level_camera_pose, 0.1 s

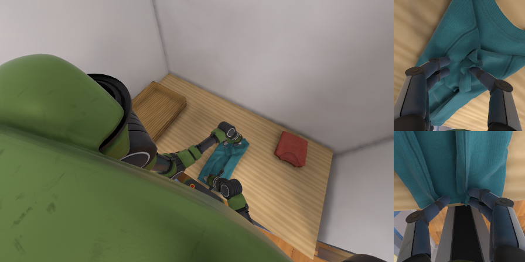R 91 867 79, 0 100 -1, 83 0 -55, 34, tips 0 -26 145, 12 25 146, -12 25 146. L 229 860 328, 0 100 -1, 100 0 -7, 35, tips 0 27 146, 12 -25 147, -12 -25 146. Base. Camera 892, 0 89 45, 100 0 0
R523717270500600499583500445034t500500500i500500500m500500500 L557715332500600499600500493035t500500500i500500500m500500500 B500500500

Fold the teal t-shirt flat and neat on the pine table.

R522717270500600499583500445034 L556715332500600499600500494034t500499500
